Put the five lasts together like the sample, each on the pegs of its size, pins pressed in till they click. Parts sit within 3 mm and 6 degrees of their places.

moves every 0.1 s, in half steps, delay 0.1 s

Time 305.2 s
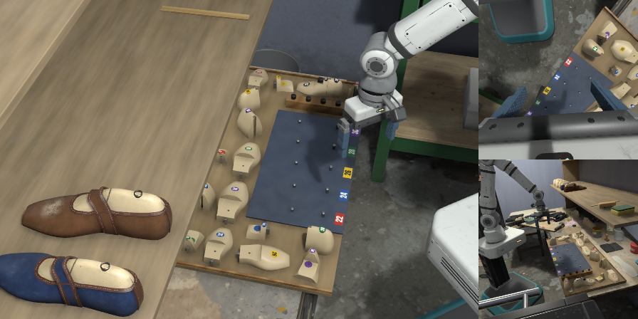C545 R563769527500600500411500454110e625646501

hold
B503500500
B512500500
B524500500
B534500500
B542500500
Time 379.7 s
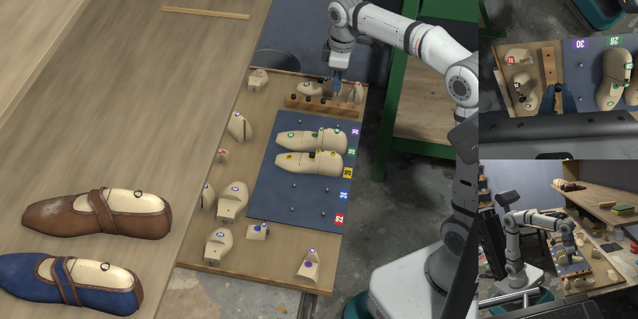C545 R557799612501600500478500403011e617737541

R455484412
R453508411
R455522415
R461532429
R471536445
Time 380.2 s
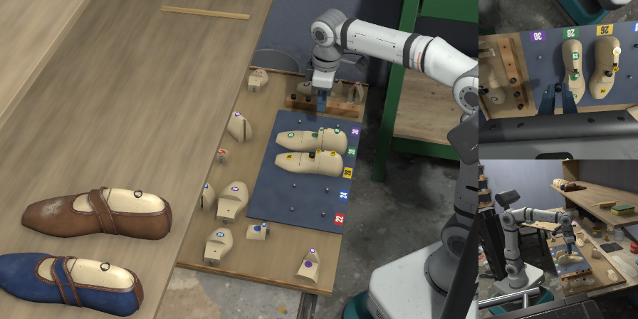C545 R546801590501600501477501403011e619735533

R484536467
R492528485
R497516495
hold
hold
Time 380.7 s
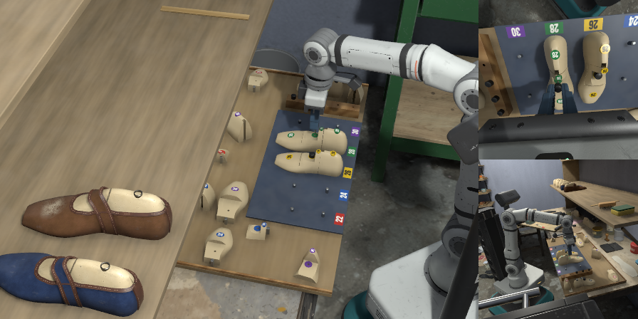C545 R543807585501600500478500403011e619735532

hold
R502504501
R500508500
R500512500
R500512500
hold
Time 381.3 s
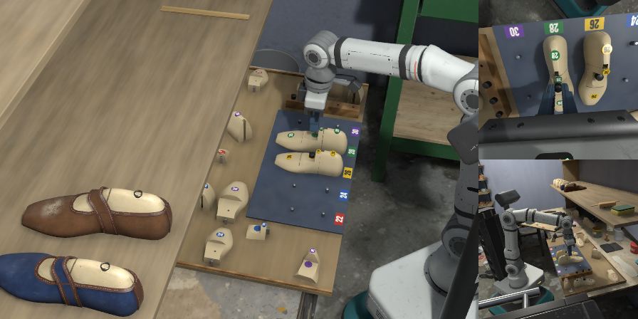C545 R543809585501600500478500403011e619735532

R500502500
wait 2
R500504500
R500510500
R500516500
R500518500
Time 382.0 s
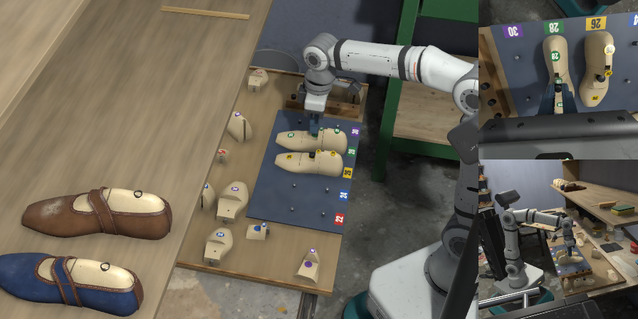C545 R543810585501600500478500403011e618735533

R500522500
R500522500
R500526500
R500532500
R500524500
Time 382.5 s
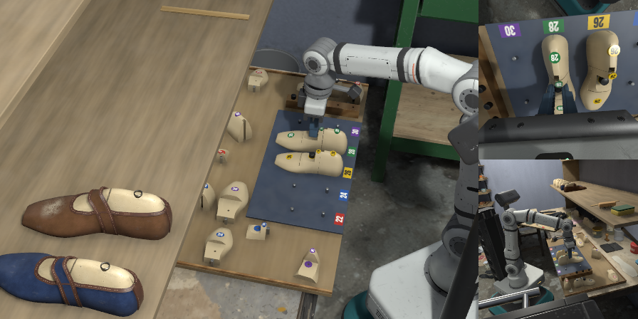C545 R543814585500600500478500403011e618736533

hold
hold
R500508500
R500496500500500500500
R500492500
hold
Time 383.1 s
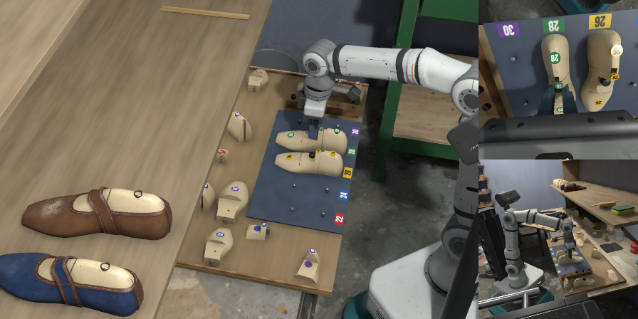C545 R543814585500600500478500403012e618736533

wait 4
R500498500
hold
hold
R500502500
R500504500500500500510
hold
